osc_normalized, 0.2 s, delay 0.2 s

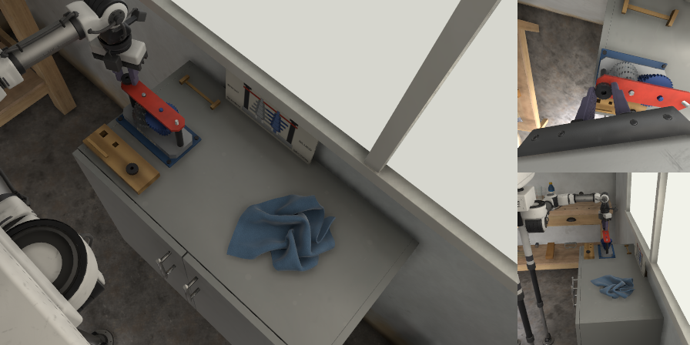R 637 362 149, 0 0 -100, 44 -90 0, 28. Base. Camera 292 -293 1081, 37 25 -90, 67 -73 7

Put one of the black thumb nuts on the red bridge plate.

[0.000, 0.000, 0.000, 0.001, -0.001, -0.008, 0.22, 0.000, 0.000, 0.000]
